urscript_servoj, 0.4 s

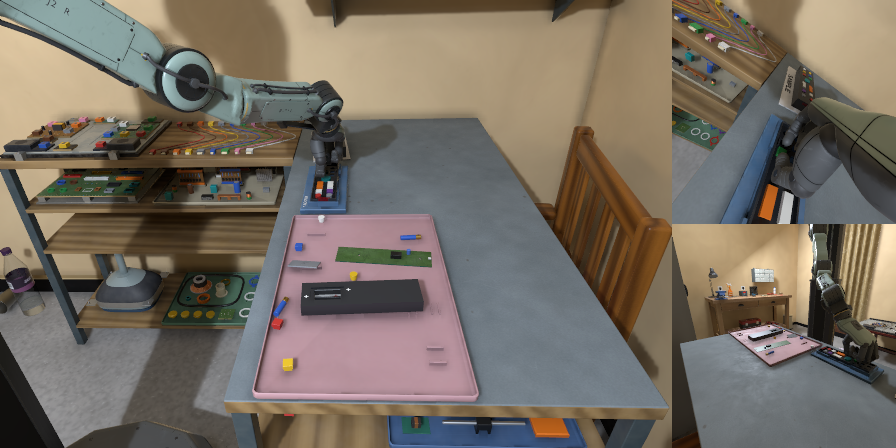R joints -32 43 33 30 -52 -51, 628 455 827, -5 0 -100, 33 94 -1, 5, tips 22 39 129, 24 74 131, 8 52 89, -13 48 79. Torso joints 725. Camera 433 -659 1359, 17 84 -52, 98 -22 -3
servoj([-0.5543, 0.7581, 0.5838, 0.5241, -0.9135, -0.8947])
rq_move(243)
set_thumb([0.022, 0.039, 0.129])
set_index([0.024, 0.074, 0.131])
set_middle([0.008, 0.052, 0.089])
set_ring([-0.013, 0.048, 0.079])
set_torso([0.725])

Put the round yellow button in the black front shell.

servoj([-0.5349, 0.6579, 0.8247, 0.4647, -1.0229, -0.7819])
set_thumb([0.023, 0.039, 0.129])
